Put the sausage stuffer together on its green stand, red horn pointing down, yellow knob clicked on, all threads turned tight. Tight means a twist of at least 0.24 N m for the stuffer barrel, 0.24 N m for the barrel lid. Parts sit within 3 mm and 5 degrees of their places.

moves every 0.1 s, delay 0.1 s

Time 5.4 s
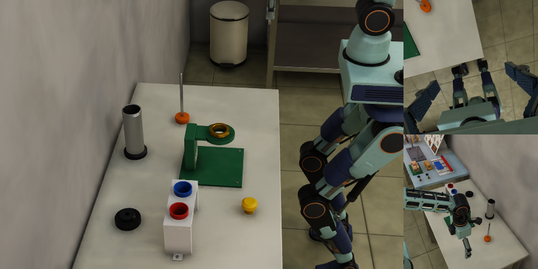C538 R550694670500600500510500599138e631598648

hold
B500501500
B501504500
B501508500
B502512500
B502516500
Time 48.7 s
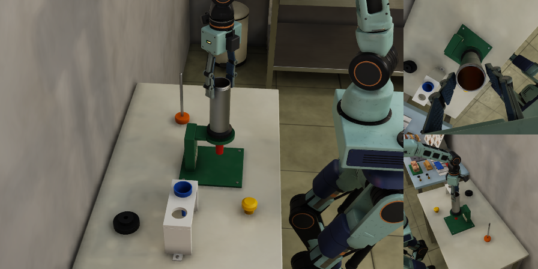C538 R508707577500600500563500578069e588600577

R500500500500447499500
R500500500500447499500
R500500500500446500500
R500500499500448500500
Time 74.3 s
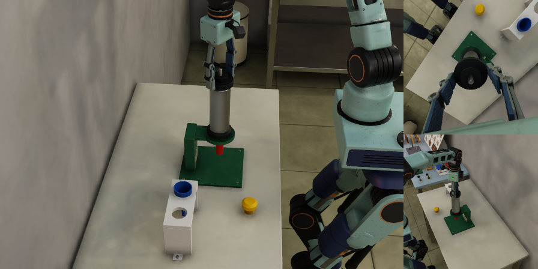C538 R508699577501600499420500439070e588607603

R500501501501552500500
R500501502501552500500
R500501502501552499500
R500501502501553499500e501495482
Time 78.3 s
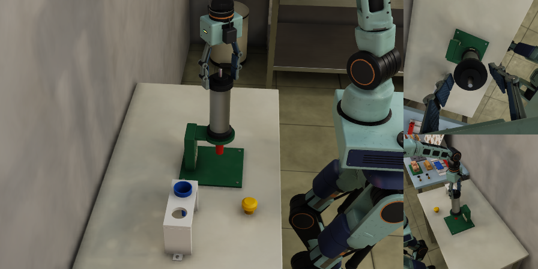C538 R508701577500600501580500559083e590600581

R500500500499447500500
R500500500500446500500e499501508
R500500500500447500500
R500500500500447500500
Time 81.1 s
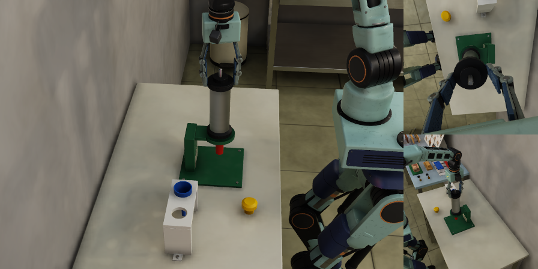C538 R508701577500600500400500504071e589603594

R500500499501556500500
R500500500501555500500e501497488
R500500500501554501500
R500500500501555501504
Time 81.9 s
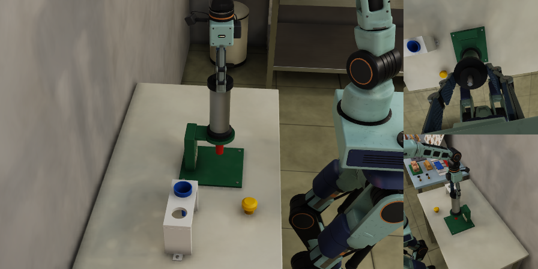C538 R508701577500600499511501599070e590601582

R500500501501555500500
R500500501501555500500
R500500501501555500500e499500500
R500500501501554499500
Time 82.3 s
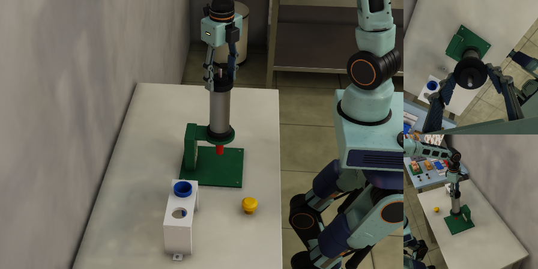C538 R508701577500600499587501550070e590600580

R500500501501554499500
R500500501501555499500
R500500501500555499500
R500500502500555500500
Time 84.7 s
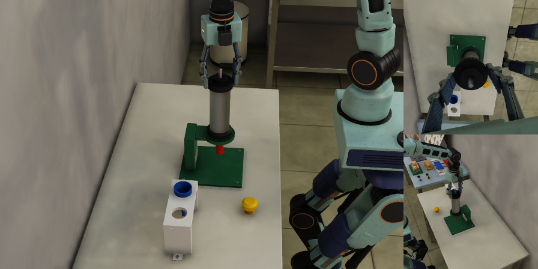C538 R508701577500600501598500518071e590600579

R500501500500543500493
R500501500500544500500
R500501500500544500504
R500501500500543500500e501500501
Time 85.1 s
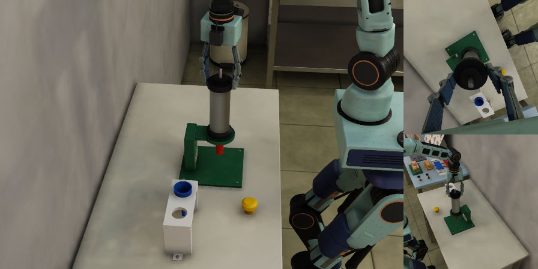C538 R508701577500600501587500451070e589600577

R500500500500536500500
R500500500500529501500
R500500500500523501500
R500500500500519500500
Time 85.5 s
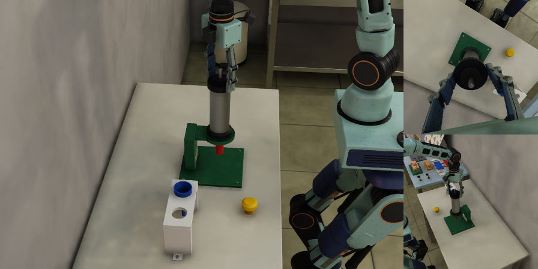C538 R508702577500600500557500418070e590600578

R500500500500511500500
R500500500500499500500
hold
hold
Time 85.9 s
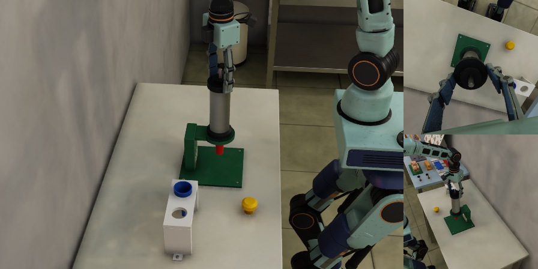C538 R508702577500600500546500411071e589600577

hold
hold
R501500500500506500500
R501500500500513500500
R501500500500513500500
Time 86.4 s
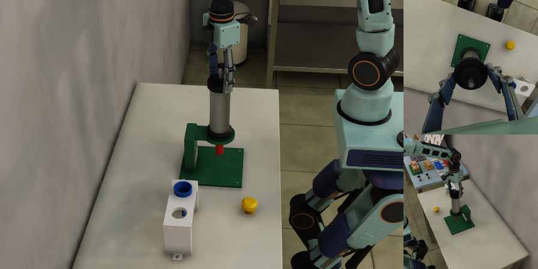C538 R508702577500600500544500410071e590600577

R500500500500495500500
hold
hold
hold
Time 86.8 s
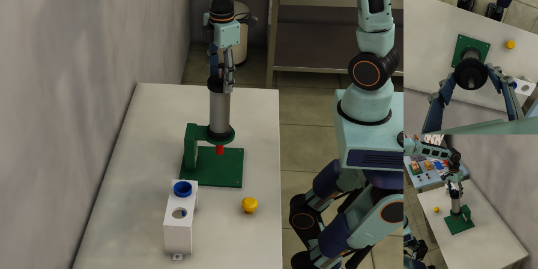C538 R508702577500600500544500410071e590600577

hold
R500500500500506500500
R499500500500513500500
R499500500500511500500
R500500500500506500500
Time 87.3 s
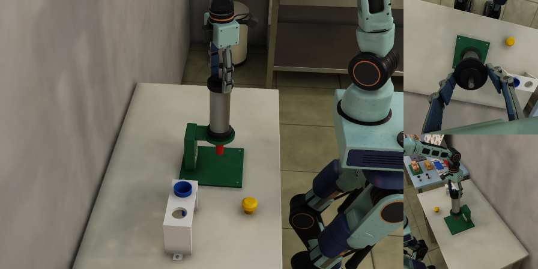C538 R508702577500600500535500406071e590600577

R500500500500500500500
hold
R500500500500499500500
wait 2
R500500500500507500500
R500500500500513500500
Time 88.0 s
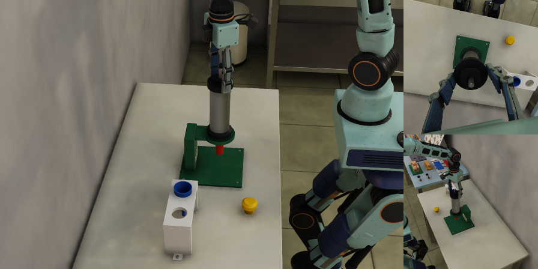C538 R508702577500600500535500406071e589600577

R500500500500512500500
R500500500500499500500
hold
hold
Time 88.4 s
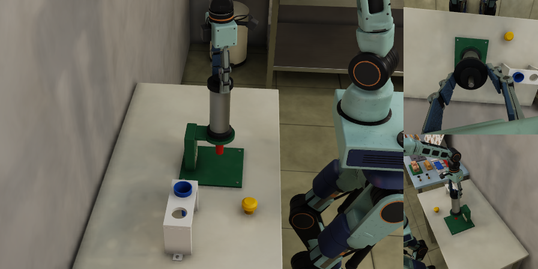C538 R508702577500600500526500403071e589600577

hold
hold
R500500500500489500512
R500500500500479500500
R500500500500472500500
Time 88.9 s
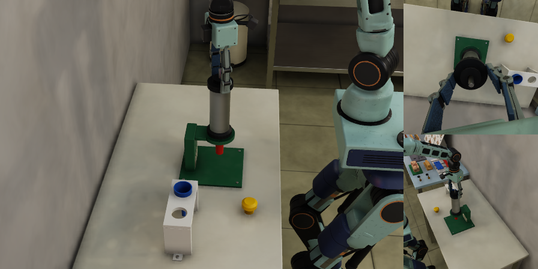C538 R508702577500600500532500405070e589600577

R500500500500469500500
R500500500500471500500
R500500500500478500490
R500500500500495500484
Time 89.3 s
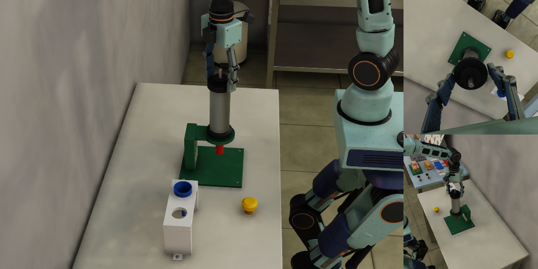C538 R508702577500600500568500427082e590600577

R500500500500509500500
R500500500500510500500
hold
hold
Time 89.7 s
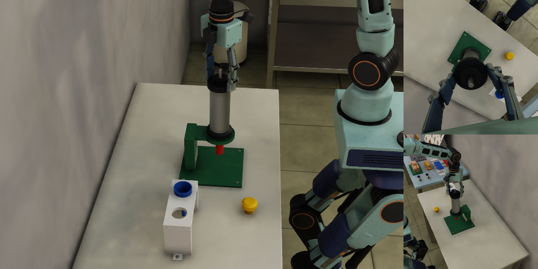C538 R508702577500600500567500426071e589600577

R500500500500501500492
hold
hold
R500500500500501500518
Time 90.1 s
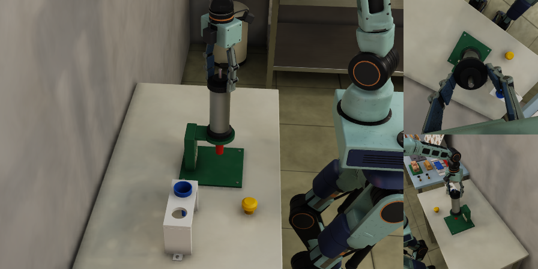C538 R508702577500600500567500425070e589600577

hold
hold
hold
hold
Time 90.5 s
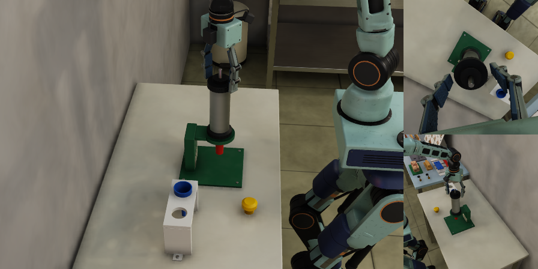C538 R508702577500600500566500425089e589600577

hold
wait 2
R500495500500498500500
R500486500500495500500
R499479496500491500500
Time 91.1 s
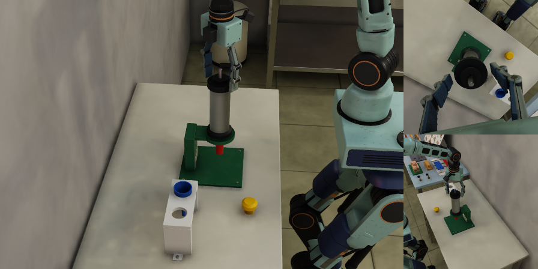C538 R508700577500600500568500426089e590600577

R497476490500486500500
R494483482500482500500
R492497472500481500500
R492511466500482500500
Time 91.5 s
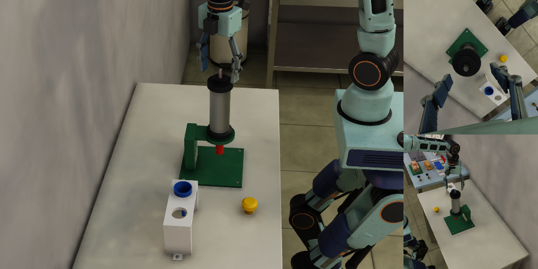C538 R506692569500600500584500446089e590600575

R495520464500482500500
R499526465500481500480
R502529468499481500500e484505505
R506532470499481500500
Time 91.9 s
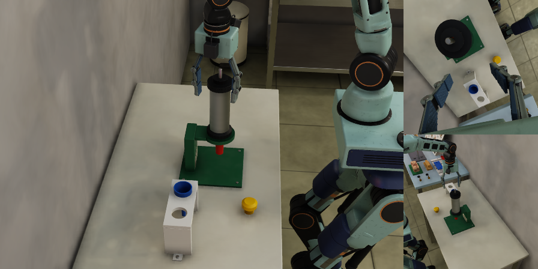C538 R504701556500600501595500468085e585601576

R508532474499482500500
R512534475499482500500
R514534478500482501500
R516536479500481501500
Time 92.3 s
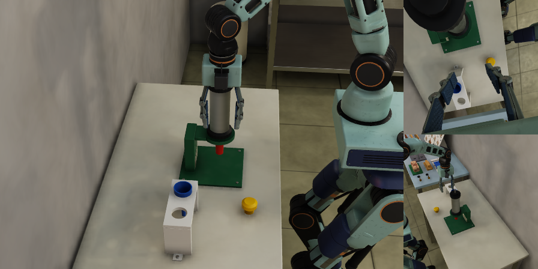C538 R508716544501600500600499495069e578603577

R518536481499481500500
R518536484499482500500e483507503
R519536485499482500500
R520536486499482500500
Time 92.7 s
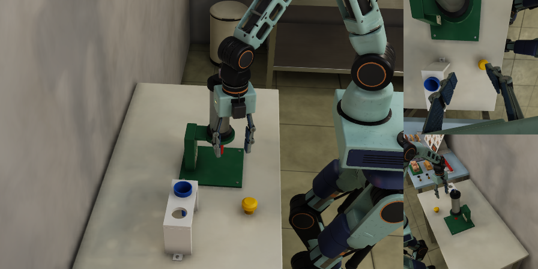C538 R516732537500600500597500523069e572606577

R520537488500481500500
R519537489500481500500
R517538491499482500500
R514537493499482500500e474517494
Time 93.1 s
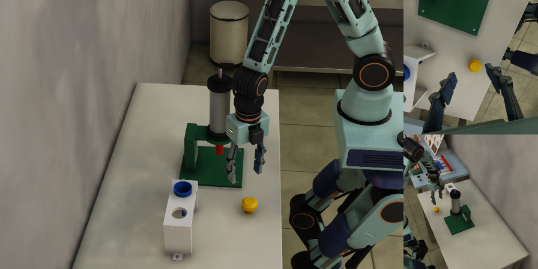C538 R524748531500600500587500550069e562611575

R510531495500482500500
R506525497500483500500
R503518499500486500500
R501510500499491500500
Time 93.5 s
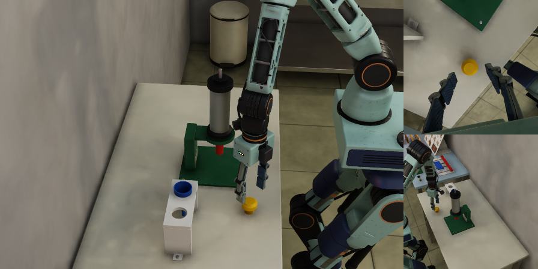C538 R527761529500600500571500570069e552618571

R500504500
hold
hold
R498511500501500500500
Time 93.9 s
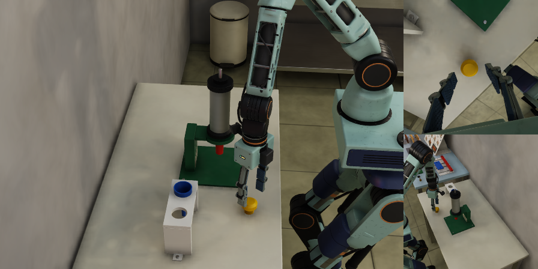C538 R528763529500600499567500574069e550619571

R496522500
R497523499
R499516500
R500509500
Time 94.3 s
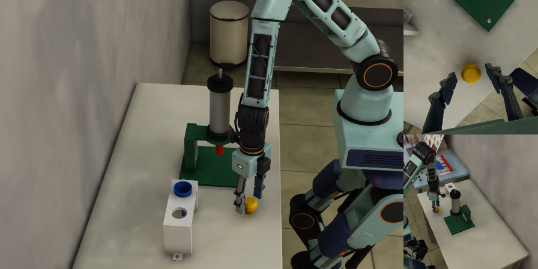C538 R526771529500600500567500574069e545624567

hold
hold
hold
hold
R500500500500500500460
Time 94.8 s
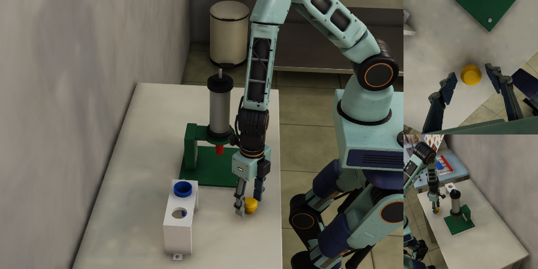C538 R526773529500600500567500574069e544625566

R500500500500500500460
R500500500500500500460
R500500500500500500467
hold
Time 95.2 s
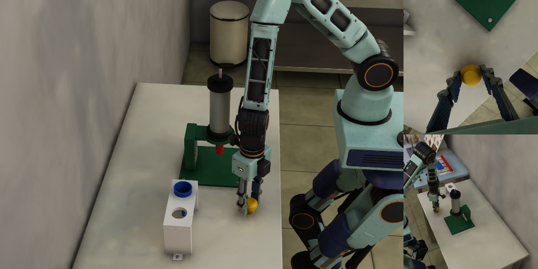C538 R526773529500600500567500574042e544625566

hold
hold
hold
hold
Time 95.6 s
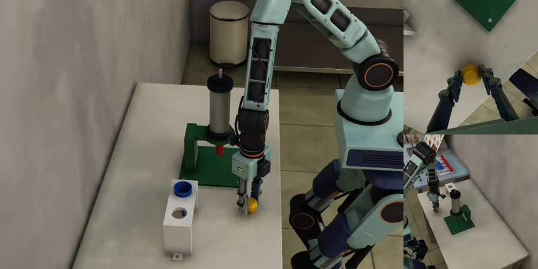C538 R526773529500600500567500574041e544625566

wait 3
R500498500
R500487501500503500500
R500473501500507500500e516484515
R499461503500511500500e525478521
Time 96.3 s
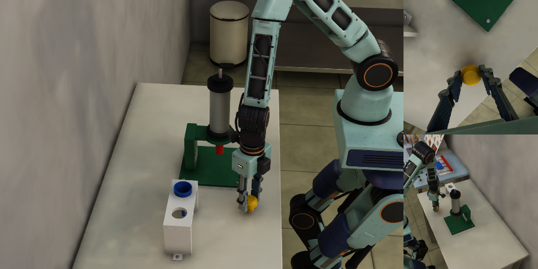C538 R526769529500600500569500572041e546623567

R497454506500513500500e533474521
R496450509500514500500e538474520
R496449511500514500500
R494450514500514499500
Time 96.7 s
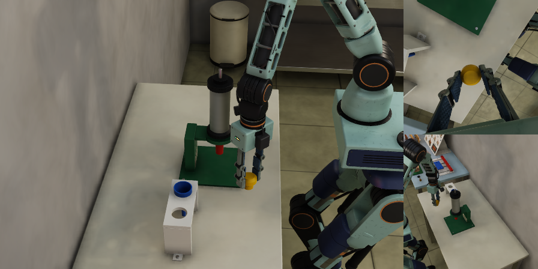C538 R525748532499600500582501557041e560613575

R494451515500514499500
R492451518500515499500
R492452519500515500500
R491453521500514500500
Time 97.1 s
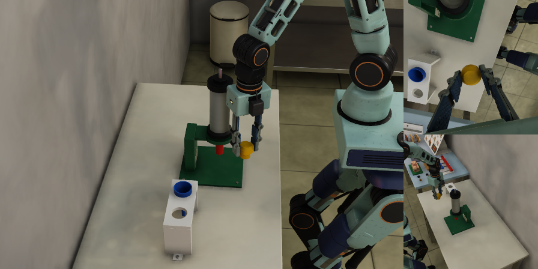C538 R523726539499600500592501538041e579603577

R491453522501514499500
R490454524501515499500
R489454525500515500500
R489456526500514500500
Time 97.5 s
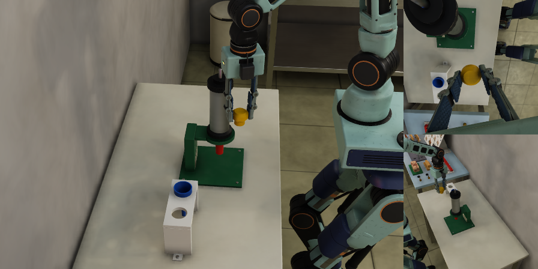C538 R519704550499600499599501515041e597599570

R489457528500514500500
R488458530500514499500
R487459532500515499500
R486463534501514500500
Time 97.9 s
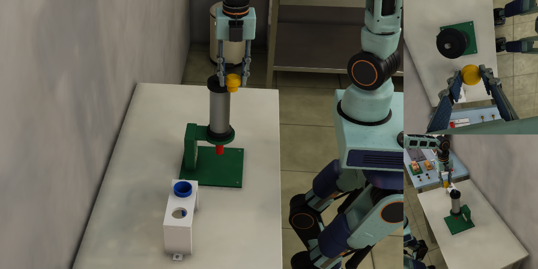C538 R515687561500600499600500497041e600598569

R486468534501514500500
R488481530500515500500
R490495525500514500500
R493506516501512500500
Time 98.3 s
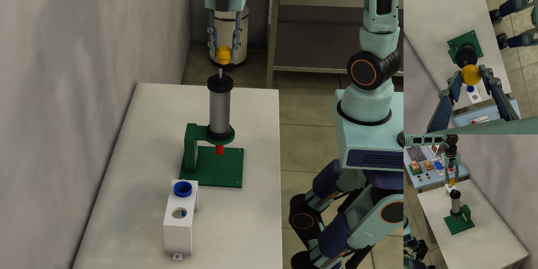C538 R509676574500600499597500475041e598598572

R498512506501509500500
R500509501
R500503500500502500500
hold
